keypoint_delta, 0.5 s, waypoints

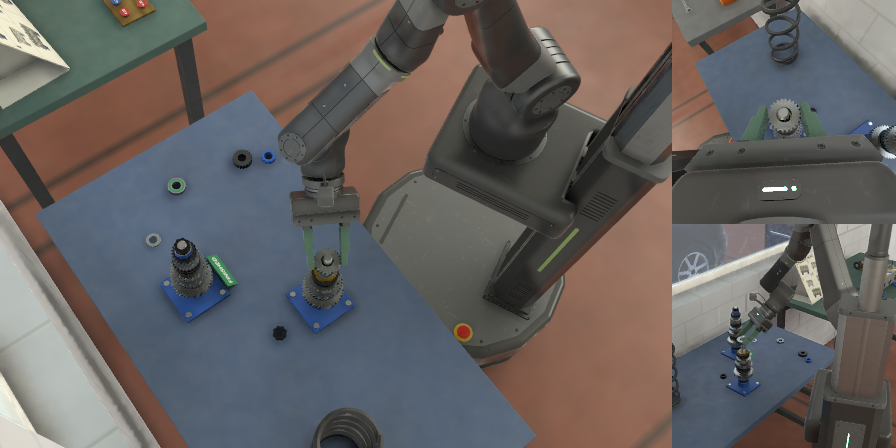R 73 1172 459, 9 71 -70, -99 0 -13, 46. Base. Camera 1397, 7 91 41, 100 -7 0

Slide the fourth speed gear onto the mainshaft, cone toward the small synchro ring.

R500532502486500498513500502 B500500500
